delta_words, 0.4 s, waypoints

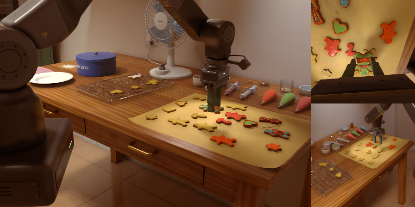R 184 359 993, 0 100 0, -51 1 -86, 41. Camera 428, 0 33 94, 100 -1 0

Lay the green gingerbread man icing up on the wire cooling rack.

R left 100 up 2 away 103 tipaway 0 close 1
